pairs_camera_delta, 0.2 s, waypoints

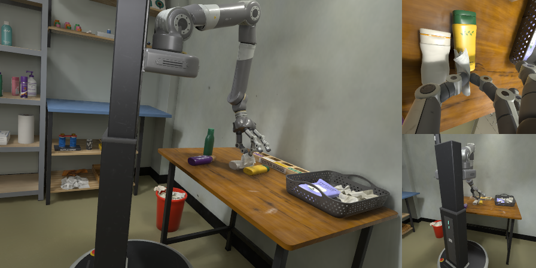R 233 89 1328, 17 97 -16, 63 -23 -74, 0, tips 0 -13 175, 30 95 176, 0 9 178, -30 95 176. Base. Camera 1162, 13 -97 -19

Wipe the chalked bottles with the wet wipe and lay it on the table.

position x=-32 y=-25 z=+30 rotation rx=-0.4 ry=+2.9 rz=+0.6 thumb thumb_x=+0 thumb_y=+18 thumb_z=-8 index index_x=+0 index_y=+1 index_z=+0 middle middle_x=+0 middle_y=-29 middle_z=-16 ring ring_x=+0 ring_y=+1 ring_z=+0 | base forward=+0 left=+0 turn_left=+0.0
